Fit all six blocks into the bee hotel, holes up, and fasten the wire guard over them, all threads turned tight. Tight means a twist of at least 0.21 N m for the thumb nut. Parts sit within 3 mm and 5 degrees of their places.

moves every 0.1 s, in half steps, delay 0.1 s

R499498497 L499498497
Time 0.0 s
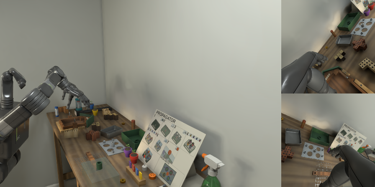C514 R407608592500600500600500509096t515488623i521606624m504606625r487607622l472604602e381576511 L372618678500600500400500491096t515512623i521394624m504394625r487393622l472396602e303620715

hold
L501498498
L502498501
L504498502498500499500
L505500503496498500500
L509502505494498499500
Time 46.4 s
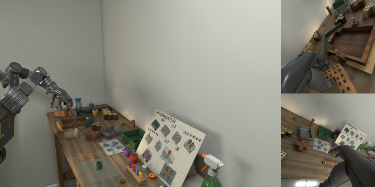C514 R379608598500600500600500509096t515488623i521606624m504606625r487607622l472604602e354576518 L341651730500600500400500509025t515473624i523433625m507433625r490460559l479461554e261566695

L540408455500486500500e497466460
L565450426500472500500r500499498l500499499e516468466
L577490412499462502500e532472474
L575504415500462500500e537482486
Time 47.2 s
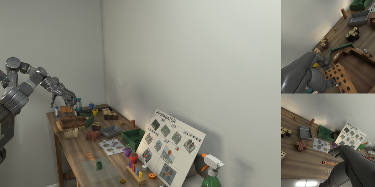C514 R380608598500600500600500509096t515488623i521606624m504606625r487607622l472604602e354576518 L360641709500600500402500479025t515473624i523433625m507433625r490459556l478459551e268558686

hold
hold
L514492487497504494500
L531488476494508486500
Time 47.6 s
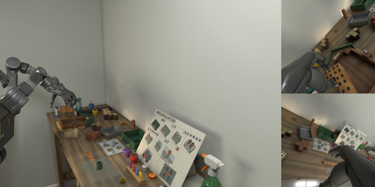C514 R380608598500600500600500509096t515488623i521606624m504606625r487607622l472604602e354576518 L360641709501600499402501480025t515473624i523433625m507433625r490457556l478458551e268558687

L545482467493510478500
L547480466493508476500e504514518
L550476466492508473500e509510514
L551474468493506471500e510510512
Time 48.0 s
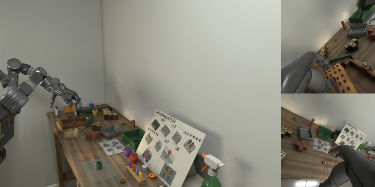C514 R380608598500600500600500509096t515488623i521606624m504606625r487607622l472604602e354576518 L370637703516598494402515485025t515473624i523433625m507433625r490457556l478458551e269561691

L552468471495502470500e510510515
L550468475495500470500e510510515
L547466480495496472500
L543470487496492473500
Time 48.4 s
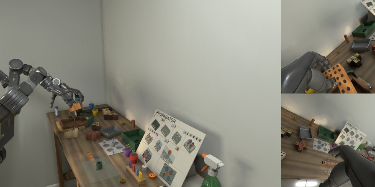C514 R380608598500600500600500509096t515488623i521606624m504606625r487607622l472604602e354576518 L381632698535593490407533485025t515473624i523433625m507433625r490457556l478458551e271562693

L540472492497488476500
L535476498500486479500
L528482503500484484500e521496495
L523488508499480488500e523492492
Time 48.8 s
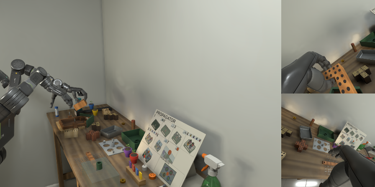C514 R380608598500600500600500509096t515488623i521606624m504606625r487607622l472604602e354576518 L388627697547588492413545478025t515473624i523433625m507433625r490457556l478458551e274563694

L515498510500478496500e526486485
L508504511500478500500e528480477
L499512511501478507500e529476470
L494520508498480512500e525482475
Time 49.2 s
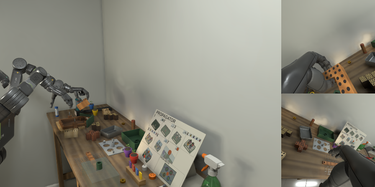C514 R380608598500600500600500509096t515488623i521606624m504606625r487607622l472604602e354576518 L391628700549587500419546464025t515473624i523433625m507433625r490457556l478458551e280559689

L486526506498480517500e519490485
L481534501498484521500e514498496
L475536496496486525500e509500500
L469538490494490528500e507500499
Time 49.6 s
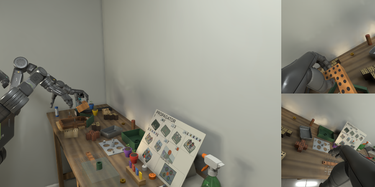C514 R380608598500600500600500509096t515488623i521606624m504606625r487607622l472604602e354576518 L388635701537593503418534454025t515473624i523433625m507433625r490457556l478458551e283558687

L466538484493494530500e505500498
L464536478493498530500e506498497
L464534474493500530500e505500498
L465530472492502528500e501506507
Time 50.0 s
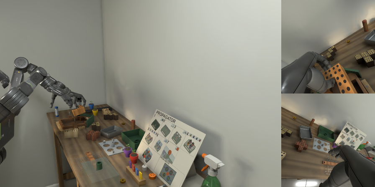C514 R380608598500600500600500509096t515488623i521606624m504606625r487607622l472604602e354576518 L382642699521598500415518451025t515473624i523433625m507433625r490457556l478458551e284558688

L465526472491504525500e494518524
L469524474492504523500e488528539
L480524478494504515500e496532541
L492526485e505532537
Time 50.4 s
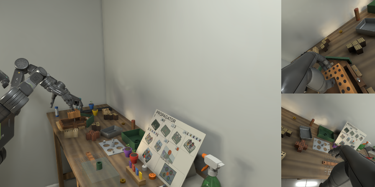C514 R380608598500600500600500509096t515488623i521606624m504606625r487607622l472604602e354576518 L375649693503600495412500452025t515473624i523433625m507433625r490457556l478458551e283562693

L502524488e510526528
L503518490e511522522
L502508492e507512513
Le502506505
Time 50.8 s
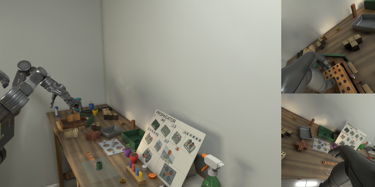C514 R380608598500600500600500509096t515488623i521606624m504606625r487607622l472604602e354576518 L375653692503600494412500452025t515473624i523433625m507433625r490457556l478458551e284566697

hold
hold
hold
L498498499
Le498512512
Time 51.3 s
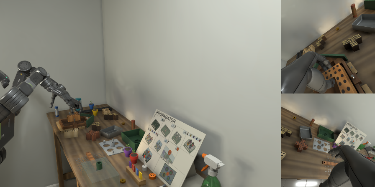C514 R380608598500600500600500509096t515488623i521606624m504606625r487607622l472604602e354576518 L375653692503600494412500452025t515473624i523433625m507433625r490457556l478458551e284566697

L497502501e497520519
L500504500e498524521
L498508499e500518516
L499508497
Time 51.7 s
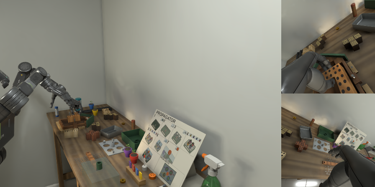C514 R380608598500600500600500509096t515488623i521606624m504606625r487607622l472604602e354576518 L375654692503600494412500452025t515473624i523433625m507433625r490457556l478458551e284570701

L497510496
L497510496
L498508499
L498508499
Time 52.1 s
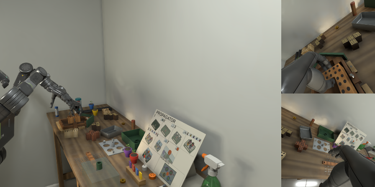C514 R380608598500600500600500509096t515488623i521606624m504606625r487607622l472604602e354576518 L375657692503600494412500453025t515473624i523433625m507433625r490457556l478458551e285571702

L498510499
L497510496
L497510496
L499508497
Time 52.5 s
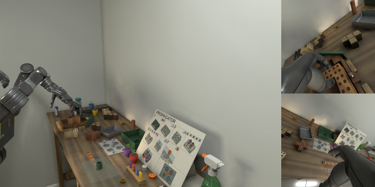C514 R380608598500600500600500509096t515488623i521606624m504606625r487607622l472604602e354576518 L375659692503600494412500452025t515473624i523433625m507433625r490457556l478458551e286572702

L499508497
L499508497
L497508496
L497508496
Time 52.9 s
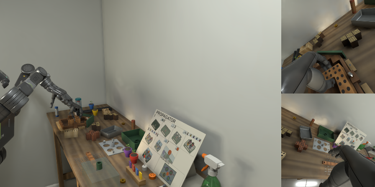C514 R380608598500600500600500509096t515488623i521606624m504606625r487607622l472604602e354576518 L375662692503600494412500452025t515473624i523433625m507433625r490457556l478458551e287573704

L499508497
L499508497
L499508497
L499510497
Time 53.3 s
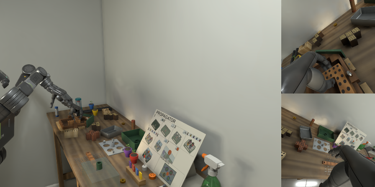C514 R380608598500600500600500509096t515488623i521606624m504606625r487607622l472604602e354576518 L375663692503600494412500452025t515473624i523433625m507433625r490457556l478458551e288574704

L499510497
L499510497
hold
hold
